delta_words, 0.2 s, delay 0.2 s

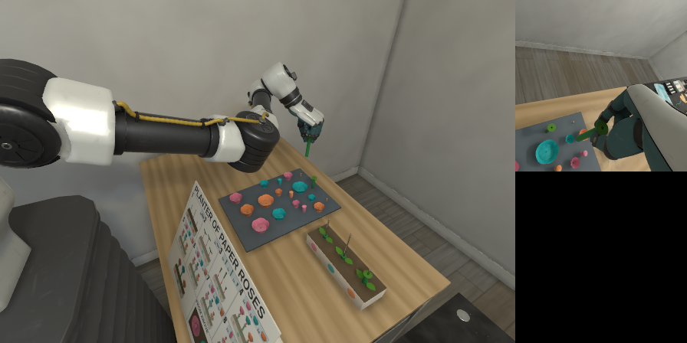R 151 438 695, 0 100 -1, 94 0 -35, 0, tips 15 36 124, 16 57 126, 6 44 65, -10 41 58, -22 41 53. Base. Camera 697, -3 63 77, 100 5 0

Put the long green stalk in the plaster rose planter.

R left 1 up 2 near 3 tipaway 0 open 1t501506499i501494498m500500500r500500500l500500500 B485531399
